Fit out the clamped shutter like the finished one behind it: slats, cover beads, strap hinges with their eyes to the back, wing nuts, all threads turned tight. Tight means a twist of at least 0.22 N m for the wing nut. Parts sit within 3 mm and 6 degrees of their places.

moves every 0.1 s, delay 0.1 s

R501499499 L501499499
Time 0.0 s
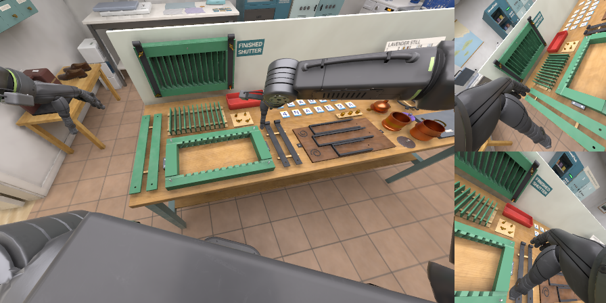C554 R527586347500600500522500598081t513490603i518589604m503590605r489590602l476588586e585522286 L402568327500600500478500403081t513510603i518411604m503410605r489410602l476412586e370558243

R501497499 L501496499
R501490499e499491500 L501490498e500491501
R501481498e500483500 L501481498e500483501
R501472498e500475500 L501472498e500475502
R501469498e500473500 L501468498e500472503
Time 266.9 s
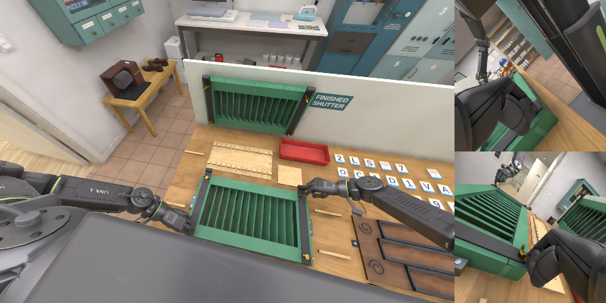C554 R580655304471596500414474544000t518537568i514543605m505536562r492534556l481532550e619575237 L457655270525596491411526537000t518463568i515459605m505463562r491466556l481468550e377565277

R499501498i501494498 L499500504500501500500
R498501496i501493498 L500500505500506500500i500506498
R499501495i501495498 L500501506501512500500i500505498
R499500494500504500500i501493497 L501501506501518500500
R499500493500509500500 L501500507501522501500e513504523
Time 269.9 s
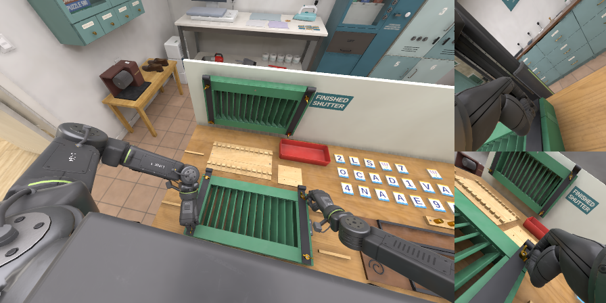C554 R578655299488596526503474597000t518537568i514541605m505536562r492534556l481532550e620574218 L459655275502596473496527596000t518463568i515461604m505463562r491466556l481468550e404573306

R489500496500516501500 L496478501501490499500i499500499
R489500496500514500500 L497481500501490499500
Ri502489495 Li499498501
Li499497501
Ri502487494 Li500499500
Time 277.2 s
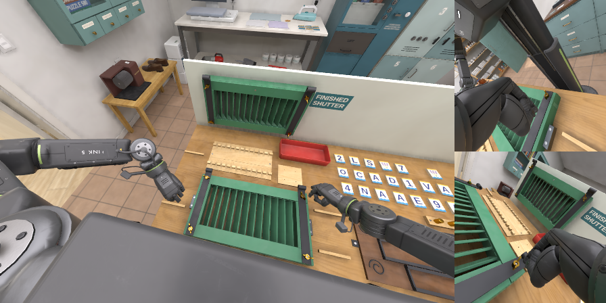C554 R579645300478596519464474590000t518537568i515539604m505536562r492534556l481532550e624563220 L449629292504600493430507571000t518463568i515463604m505463562r491466556l481468550e377554280

R500496501499477500500 L491480517505481503500
R500495501499476500500 L494486511504487502500
R500495502500476500500 L497493505
R500494502500476500500
R500493500500477499500
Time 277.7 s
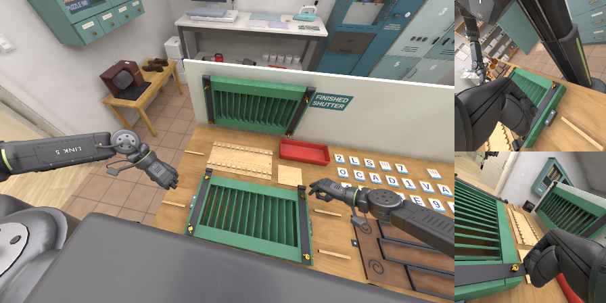C554 R579643301473596510435474572000t518537568i514540605m505536562r492534556l481532550e624564224 L446622298501600500415500553000t518463568i515463604m505463562r491466556l481468550e373551272

R502489495499478498500
R505484487499481496500
R510476474499489492500
R515470461499499488500
R518466452498506485500
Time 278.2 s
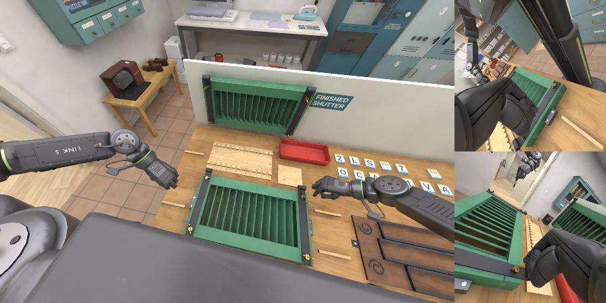C554 R580638297476597501416478549000t518537568i514540605m505536562r492534556l481532550e624562225 L446622298500600500415500553000t518463568i515463604m505463562r491466556l481468551e373551271

R519465449498509485500
R517468454499509486500
R514474462499508488500e489468454
R508483476
R504492489
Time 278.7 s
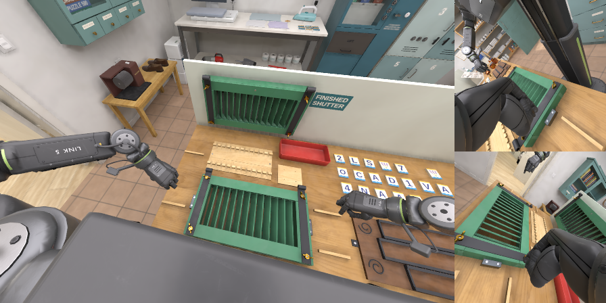C554 R589624278498600501419498558000t518537568i514540605m505536562r492534556l481532550e622544203 L446622299501600500415500553000t518463568i515463604m505463562r491466556l481468550e373551272

hold
hold
hold
hold
hold
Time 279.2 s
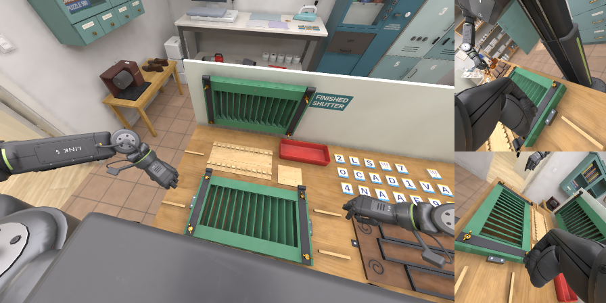C554 R590622275500600500420500560000t518537568i514540605m505536562r492534556l481532550e621542199 L446622299500600500415500553000t518463568i515463604m505463562r491466556l481468550e373551272

hold
L502499499
hold
L502499499
hold
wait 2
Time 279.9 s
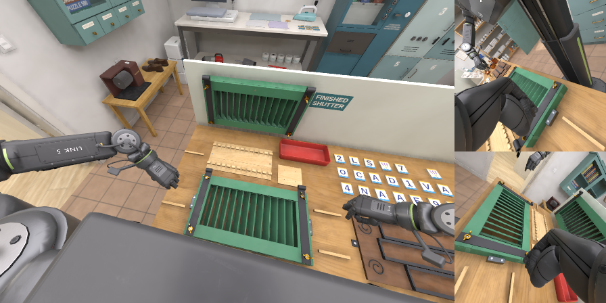C554 R590623275500600500420500560000t518537568i514540605m505536562r492534556l481532550e621542199 L446622299500600500415500553000t518463568i515463604m505463562r491466556l481468550e373551273

Lt500499502i499497501
Lt499501514i499486504m500499510r500501504
Lt497515532i498468505m499490528r500499520l501502512
Lt495539535i502456501m498465540r498478542l499491532
Lt496543523i503461497m499454533r497448542l495464540
Lt498535507i502475496m499461516r497448527l494445525
Lt499518498i502489497m500478502r500467508l496453505
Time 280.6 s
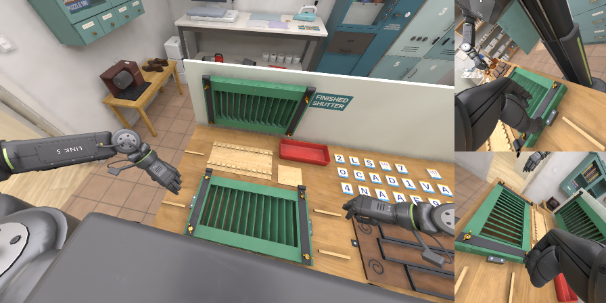C554 R590623275500600500420500560000t518537568i514540605m505536562r492534556l481532550e621542199 L446622299500600500415500553051t513493605i515422607m503437602r490450596l480461582e373551273

Lm500488499r501486498l499475494
Lr501492498
Ll500495497
Rt500500502i500503501m500500501
Rt499498515i499515504m500501510r500499504l500500501 Lr500499500
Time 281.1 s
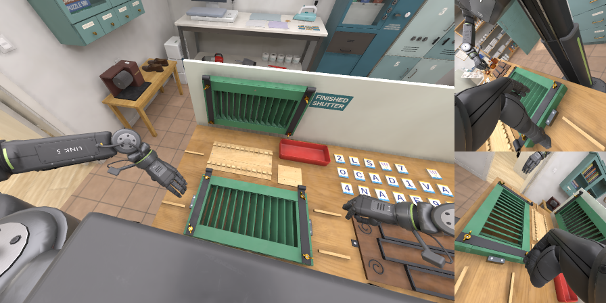C554 R590623275500600500420500560000t518537568i514540605m505536562r492534556l481532550e621542199 L446622299500600500415500553081t512510603i517411604m503411605r490411602l477415587e373551273

Rt497484532i500532503m499510527r499501521l501498512
Rt496464534i502540500m498533539r498523542l499509532
Rt496456522i503536497m498550533r498546543l496537539
Rt498467507i504523496m499538518r499554526l494555524
Rt499482499i502511497m500523503r500533507l496544507
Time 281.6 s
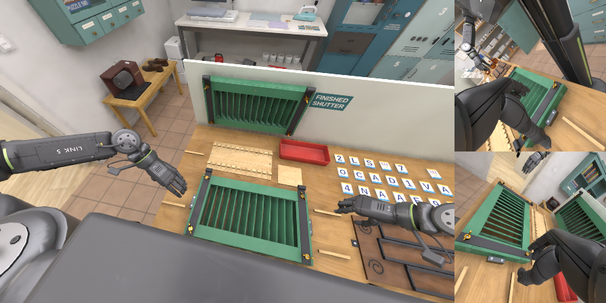C554 R590623275500600500420500560050t514508605i515578607m503563602r490550596l480539581e621542199 L446622299500600500415500553081t512511603i517411604m503411605r490410602l477415587e373551273

Rt499493498m500511499r500515498l499524496
Rr500507498l500509496
Rl500505497
Rt500499500
hold
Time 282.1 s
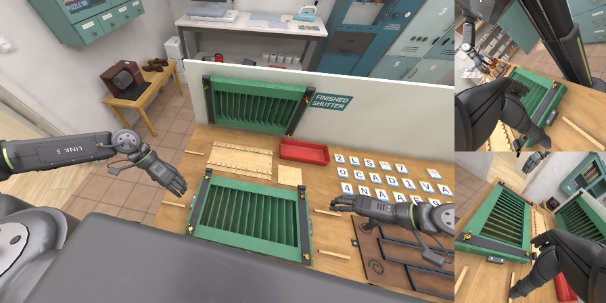C554 R590623275500600500420500560081t512490603i517589604m503589605r490588602l477585587e621542199 L446622299500600500415500553081t512511603i517411604m503411605r490410602l477415587e373551273

hold
hold
hold
hold
hold
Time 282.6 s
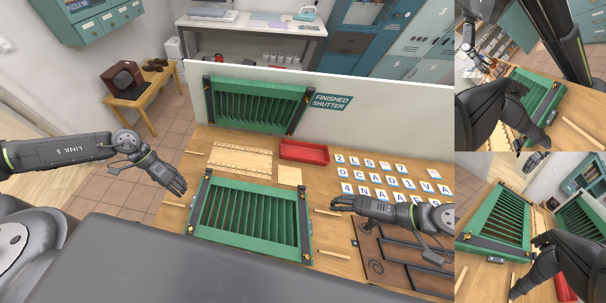C554 R590623275500600500420500560081t513490603i517589604m503590605r490590602l477585587e621542199 L446622299500600500415500553081t512511603i517411604m503411605r490410602l477415587e373551273

hold
hold
hold
hold
hold
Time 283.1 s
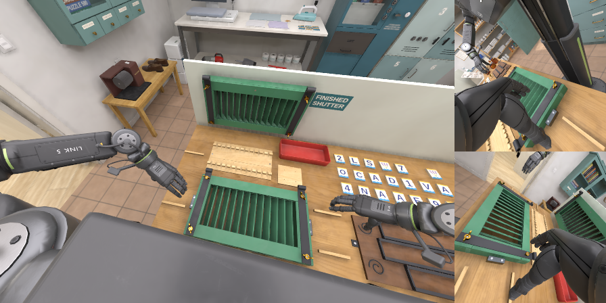C554 R590623275500600500420500560081t513490603i517589604m503590605r490590602l477585587e621542199 L446622299500600500415500553081t512511603i517411604m503411605r490410602l477415587e373551273

done
